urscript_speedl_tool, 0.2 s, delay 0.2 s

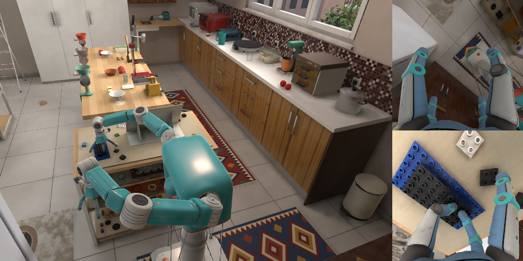R -600 1150 1431, 0 100 1, 41 1 -91, 7, tips 0 -10 123, 85 0 117, 0 11 123, -85 0 116. L -400 933 775, 0 100 -1, -35 1 94, 126, tips 0 73 123, 73 0 123, 0 -73 123, -73 0 123. Base. Camera 1202, 2 56 83, 100 -4 0

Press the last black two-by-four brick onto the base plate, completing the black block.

speedl(in_tool([0.000, 0.000, 0.008, 0.00, 0.00, 0.00]), a=5) # right
rq_move(255) # right
set_thumb([0.000, 0.005, -0.001]) # right
set_index([0.000, 0.000, 0.000]) # right
set_middle([0.000, -0.005, -0.003]) # right
set_ring([0.004, 0.000, 0.006]) # right
speedl(in_tool([0.000, 0.000, 0.000, 0.00, 0.00, 0.00]), a=5) # left
rq_move(0) # left
set_thumb([0.000, 0.000, 0.000]) # left
set_index([0.000, 0.000, 0.000]) # left
set_middle([0.000, 0.000, 0.000]) # left
set_ring([0.000, 0.000, 0.000]) # left
set_base([0.000, 0.000, 0.00])
